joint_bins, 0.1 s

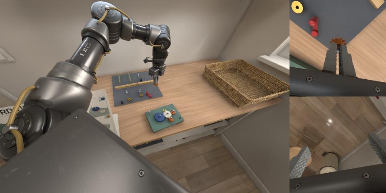R joints 140 49 -123 129 -77 29 -123, 402 -338 1071, -1 0 -100, 96 29 -1, 110. L joints 111 26 -122 85 -70 21 45, 593 265 951, 0 1 -100, 98 -21 0, 6. Torso joints 698. Base. Head 33 49. Camera 115 44 1391, 55 36 -75, 55 -83 0

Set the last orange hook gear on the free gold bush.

128 128 128 128 128 128 128 255 130 125 131 145 131 124 125 1 128 128 128 128 128 128
